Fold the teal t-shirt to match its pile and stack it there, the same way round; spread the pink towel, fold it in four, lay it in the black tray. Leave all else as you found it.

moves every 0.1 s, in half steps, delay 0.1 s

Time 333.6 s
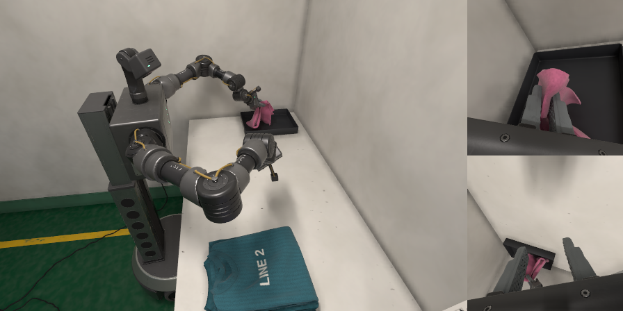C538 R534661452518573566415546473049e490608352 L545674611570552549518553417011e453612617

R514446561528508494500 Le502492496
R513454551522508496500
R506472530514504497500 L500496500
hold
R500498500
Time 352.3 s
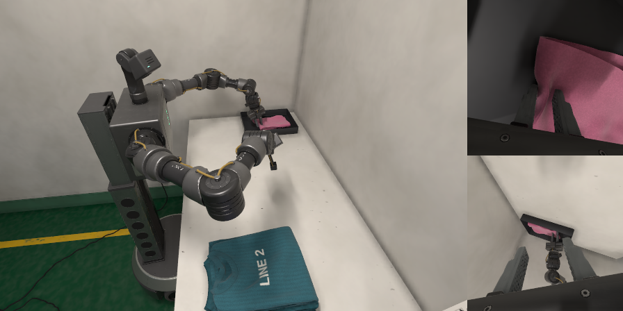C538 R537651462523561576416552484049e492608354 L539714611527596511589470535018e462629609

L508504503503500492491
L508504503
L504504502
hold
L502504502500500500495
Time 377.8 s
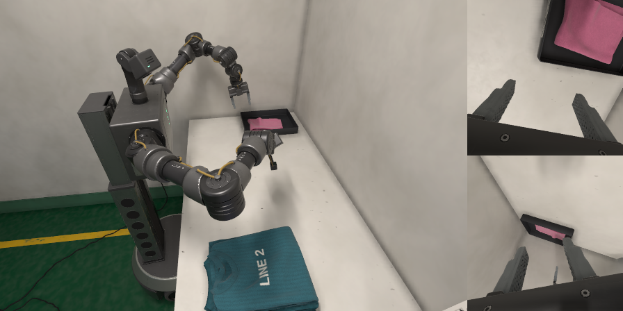C538 R537651463523561576416552484049e492608354 L509660578521598502597479511081e446581610

hold
L498500500
hold
hold
hold
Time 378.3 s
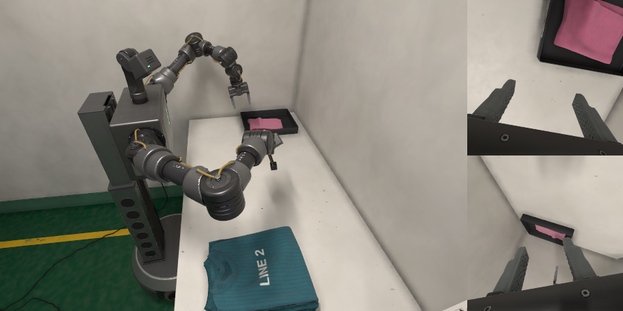C538 R537651463523561576416552484049e492608354 L509660577521598502597479511081e446581611

hold
hold
hold
hold
hold
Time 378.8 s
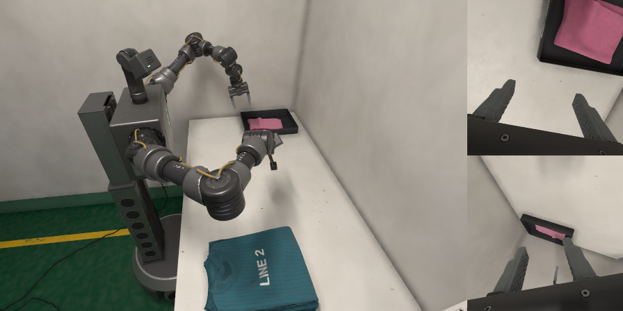C538 R537651462523561576416552484049e492608354 L509660577521598502597479511081e446581611

hold
hold
hold
hold
hold
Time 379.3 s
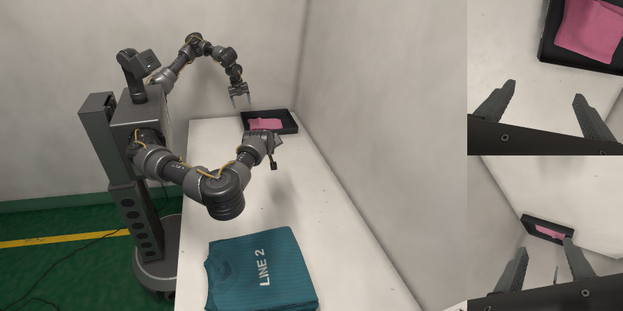C538 R537651462523561576416552484049e492608354 L509660577521598502597479511081e446581611

done
